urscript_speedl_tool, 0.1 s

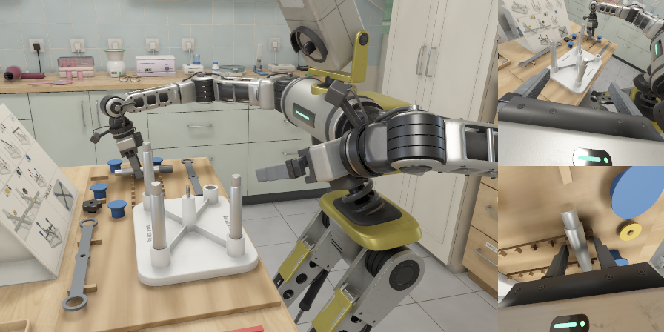R -327 474 1197, 26 96 7, -26 0 97, 48. L 71 230 616, -60 41 69, 75 0 66, 110. Base. Camera 507, 1 35 94, 100 -2 0

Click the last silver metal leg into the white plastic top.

speedl(in_tool([0.000, 0.000, 0.000, 0.00, 0.00, 0.00]), a=5) # right
rq_move(143) # right
speedl(in_tool([0.000, 0.000, 0.000, 0.00, 0.00, 0.00]), a=5) # left
rq_move(0) # left
set_base([0.000, 0.000, 0.00])
